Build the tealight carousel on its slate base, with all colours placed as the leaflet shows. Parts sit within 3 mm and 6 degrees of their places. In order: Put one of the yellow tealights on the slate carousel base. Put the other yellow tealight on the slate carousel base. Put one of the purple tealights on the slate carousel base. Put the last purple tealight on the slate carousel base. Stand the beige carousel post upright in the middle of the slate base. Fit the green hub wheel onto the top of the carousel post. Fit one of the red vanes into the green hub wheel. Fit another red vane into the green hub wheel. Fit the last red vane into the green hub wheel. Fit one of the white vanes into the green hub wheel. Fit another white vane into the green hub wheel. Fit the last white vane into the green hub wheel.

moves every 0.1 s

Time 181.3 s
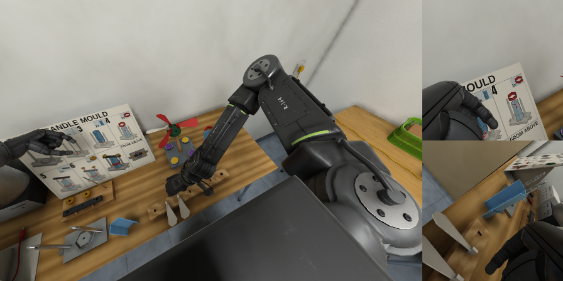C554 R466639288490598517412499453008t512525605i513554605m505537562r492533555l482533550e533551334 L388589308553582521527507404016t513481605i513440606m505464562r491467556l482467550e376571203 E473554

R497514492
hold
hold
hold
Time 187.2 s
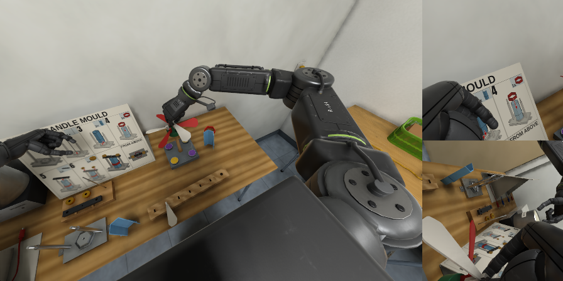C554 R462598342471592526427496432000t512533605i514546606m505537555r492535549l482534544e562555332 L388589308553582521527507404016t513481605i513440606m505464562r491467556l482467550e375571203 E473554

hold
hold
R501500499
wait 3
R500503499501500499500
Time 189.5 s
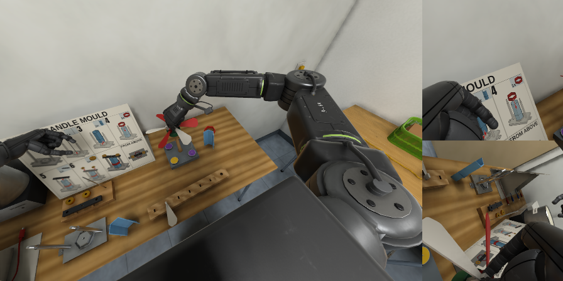C554 R461605343478594525427501432000t512533605i514546606m505537555r492535549l482534544e558557333 L388589308553582521527507404016t513481605i513440606m505464562r491467556l482467550e375570203 E473554

R494500505486500486500
R496500504490500490500
hold
hold
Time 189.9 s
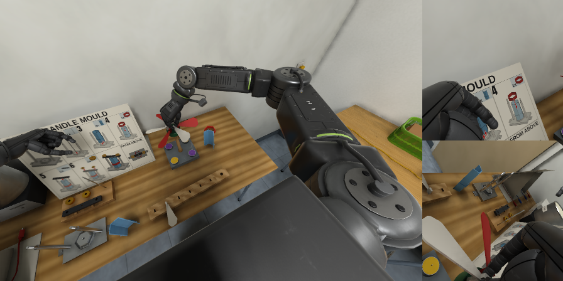C554 R460605344491599512427502432000t512533605i514546606m505537555r492535549l482534544e550556334 L388589308554582521527507404016t513481605i513440606m505464562r491467556l482467550e376570203 E473554

hold
hold
hold
R502501499500501501500
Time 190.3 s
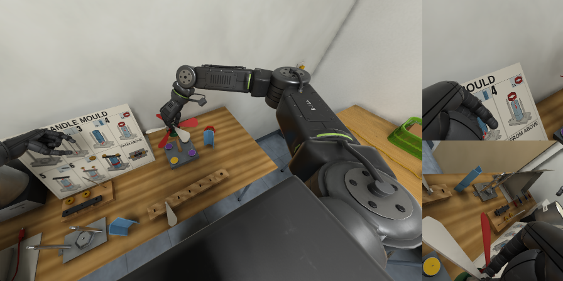C554 R460605344491599512427502432000t512533605i514546606m505537555r492535549l482534544e549556334 L388589308553582521527507404016t513481605i513440606m505464562r491467556l482467550e375570203 E473554

R503502499500502503500
R503503499500503504500
R503503499501503503500
R502502499501505502500
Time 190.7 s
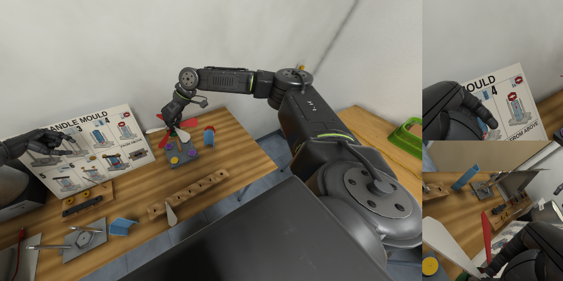C554 R460606344488598513425499434000t512533605i514546606m505537555r492535549l482534544e552557334 L388589308553582521527507404016t513481605i513440606m505464562r491467556l482467550e375570203 E473554

R501501498500507501500
R499500498500513501500
R498500497500518500500
R497500497500522500500e506489500
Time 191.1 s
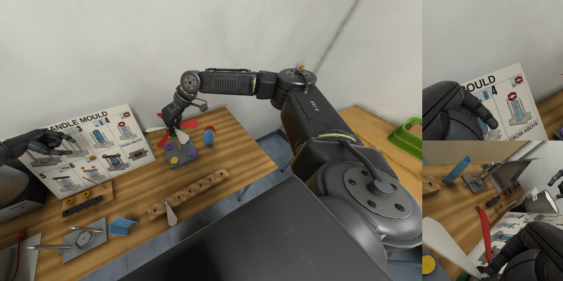C554 R460606344489598514418499443000t512533605i514546606m505537555r492535549l482534544e554556333 L388589308554582521527507404016t513481605i513440606m505464562r491467556l482467550e375570203 E473554

R497499496500524500500
R497499497500525501500
R497499497500526501500
R496499498500526501500
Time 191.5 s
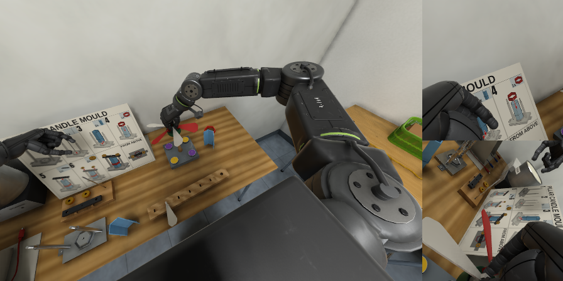C554 R459606343494598517405499468000t512533605i514546606m505537555r492535549l482534544e556552333 L388589308553582521527507404016t513481605i513440606m505464562r491467556l482467550e375570203 E473554

R496499498500526500500
R496499498500526500500
R496499498500526500500
R496499499500526501500
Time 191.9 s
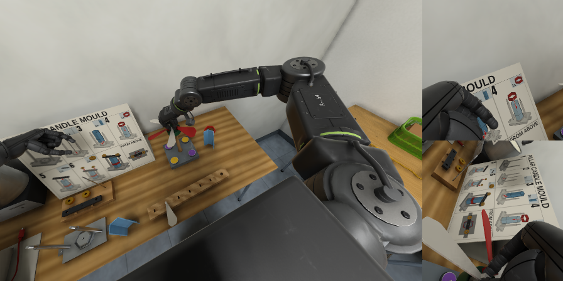C554 R458606343499598518400499497000t512533605i514546606m505537555r492535549l482534544e555550334 L388589308553582521527507404016t513481605i513440606m505464562r491467556l482467550e375570203 E473554

R495499499500526501500
R496499500500526501500
R496499500500526500500
R496499501500526500500
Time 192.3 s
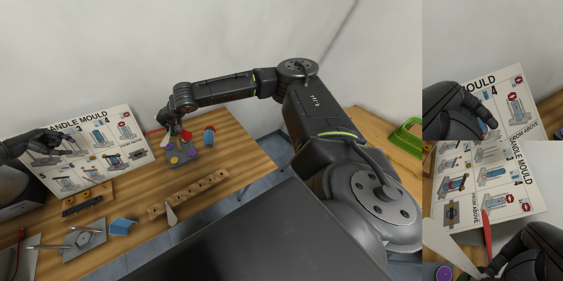C554 R456606343504598517404499526000t512533605i514546606m505537555r492535549l482534544e551551334 L388589308553582521527507404016t513481605i513440606m505464562r491467556l482467550e375570203 E473554

R496499501501526500500
R496499501501526500500t502509497i501492498e479501501
R496499501501526500500e478500501 Le500500502
R497500502500526500500e477495501
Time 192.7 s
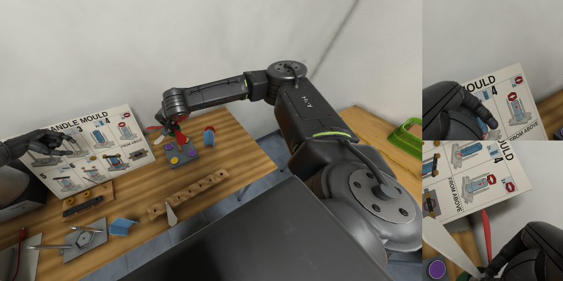C554 R455607343508598516414499550000t512533605i513547606m505537555r492535549l482534544e545552334 L388589308553582521527507404016t513481605i513440606m505464562r491467556l482467550e376570203 E473554

R497500502500525500500e475490501
R497499503500525500500e472481499
R498498503500525500500e471476498
R498499503500525500500e469474496
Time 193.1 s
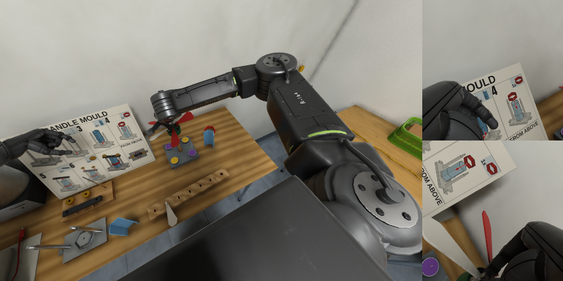C554 R453607344513598512434499575000t513533605i513547606m505537555r492535549l482534544e537547334 L388589308553582521527507404016t513481605i513440606m505464562r491467556l482467550e376570203 E473554

R499499503501524500500e470478495
R499499503501519500500
R500499502501514500500e482488496
R501502501500508500500
